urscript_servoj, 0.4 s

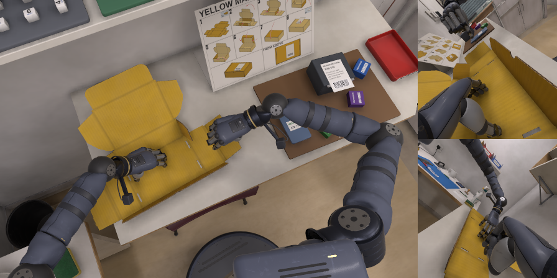R joints 49 58 -56 112 115 -46 -57, 457 -106 976, 13 43 -89, 5 90 44, 0, tips 21 44 80, 17 48 125, 6 43 74, -10 40 67, -22 39 60. L joints 84 41 -104 92 115 -44 -53, 517 103 877, 2 -1 -100, -4 100 -1, 83, tips 15 2 125, 21 -95 125, 4 -96 125, -12 -97 122, -28 -96 107. Torso joints 698. Base. Camera 173 81 1945, 31 -18 -94, -49 -87 0
servoj([0.8498, 1.0178, -0.9732, 1.9608, 1.9995, -0.8112, -1.0033]) # right
rq_move(255) # right
set_thumb([0.021, 0.044, 0.080]) # right
set_index([0.017, 0.048, 0.125]) # right
set_middle([0.006, 0.043, 0.074]) # right
set_ring([-0.010, 0.040, 0.067]) # right
set_little([-0.022, 0.039, 0.060]) # right
servoj([1.4684, 0.7234, -1.8197, 1.6025, 2.0040, -0.7625, -0.9233]) # left
rq_move(35) # left
set_thumb([0.015, 0.002, 0.125]) # left
set_index([0.021, -0.095, 0.125]) # left
set_middle([0.004, -0.096, 0.125]) # left
set_ring([-0.012, -0.097, 0.122]) # left
set_little([-0.028, -0.096, 0.107]) # left
set_torso([0.698])
set_base([0.000, 0.000, 0.0000])

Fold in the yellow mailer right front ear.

servoj([0.7041, 1.1609, -0.9635, 2.1475, 1.9956, -0.7276, -1.1318]) # right
set_ring([-0.009, 0.040, 0.067]) # right
set_little([-0.022, 0.038, 0.060]) # right
servoj([1.4490, 0.6984, -1.8369, 1.5715, 1.9984, -0.7760, -0.9352]) # left
rq_move(74) # left
set_thumb([0.014, -0.005, 0.125]) # left
set_middle([0.007, -0.097, 0.127]) # left
set_little([-0.028, -0.097, 0.106]) # left
set_torso([0.697])
set_base([0.000, 0.000, 0.0001])
